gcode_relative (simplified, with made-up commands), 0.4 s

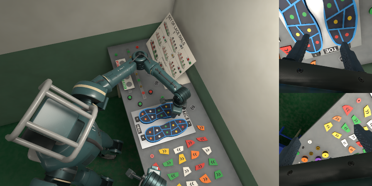R 404 -104 308, 0 0 -100, 0 100 0, 110. L 473 317 141, 0 1 -100, 0 100 1, 64. Base. Camera 344 -135 1156, -8 45 -89, 97 23 3

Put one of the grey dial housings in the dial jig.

T2 G91 G1 X64.8 Y53.7 Z-44.3 A-0.3 B0.4 C0.6 S43.6
